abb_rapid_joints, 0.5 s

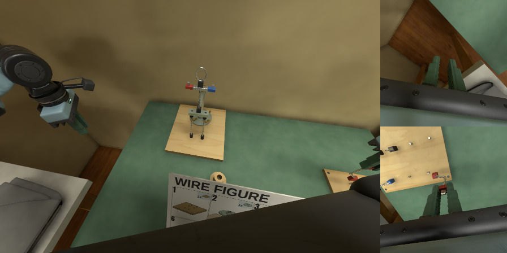R joints 134 114 -102 125 -97 96 33, 272 -548 141, -2 -6 -100, 36 93 -6, 14. L joints 125 49 -96 97 93 -88 -33, 538 281 162, -1 0 -100, -99 -17 1, 17. Torso joints 364. Base. Head -10 52. Camera 203 -13 526, 61 -11 -79, -17 -98 0
T_ROB_R: MoveAbsJ [134.4,113.7,-102.3,125.1,-97.5,95.6,32.7], vmax, fine, tool0;
T_ROB_R: g_MoveTo 13.7;
T_ROB_L: MoveAbsJ [125.2,49.4,-95.8,96.9,93.4,-88.3,-33.1], vmax, fine, tool0;
T_ROB_L: g_MoveTo 17.0;
Set_torso [364.1];
Set_base [0.0,0.0,0.0];
Set_head [-9.9,52.0];

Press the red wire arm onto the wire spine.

T_ROB_R: MoveAbsJ [137.5,99.0,-97.3,133.5,-86.8,101.7,55.9], vmax, fine, tool0;
T_ROB_R: g_MoveTo 0.4;
T_ROB_L: MoveAbsJ [124.7,49.3,-96.0,96.7,93.2,-87.9,-33.2], vmax, fine, tool0;
Set_torso [366.6];
